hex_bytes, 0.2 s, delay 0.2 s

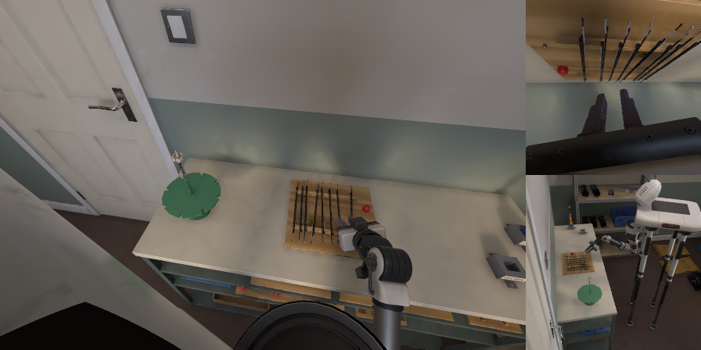R 254 582 347, -1 60 80, -98 13 -12, 22. Base. Head 30 47. Camera 702, 0 73 68, 100 0 0

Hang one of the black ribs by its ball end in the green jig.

8757F585B87C856906CD5800800800800800
